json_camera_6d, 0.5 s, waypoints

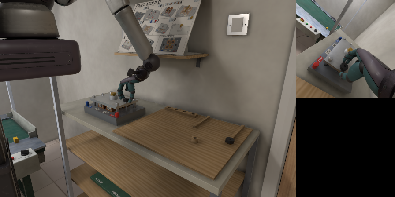R -110 -1 943, -13 91 39, -79 -33 52, 39, tips 15 20 124, 24 73 126, 6 74 125, -10 40 66, -22 38 59. Base. Camera 380, -1 -96 -29
{"arm": {"position": [-0.110, -0.001, 0.943], "rotation": [-0.603, 0.238, -0.761, -0.787, -0.332, 0.520], "gripper": 0.039, "thumb": [0.015, 0.020, 0.124], "index": [0.024, 0.073, 0.126], "middle": [0.006, 0.074, 0.125], "ring": [-0.010, 0.040, 0.066], "little": [-0.022, 0.038, 0.059]}, "base": [0.000, 0.000, 0.000]}

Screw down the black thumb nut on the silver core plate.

{"arm": {"position": [-0.110, -0.001, 0.943], "rotation": [-0.613, 0.235, -0.754, -0.780, -0.335, 0.529], "gripper": 0.026, "thumb": [0.015, 0.026, 0.124], "index": [0.024, 0.064, 0.126], "middle": [0.006, 0.066, 0.125], "ring": [-0.010, 0.041, 0.065], "little": [-0.021, 0.038, 0.059]}, "base": [0.000, 0.000, 0.000]}
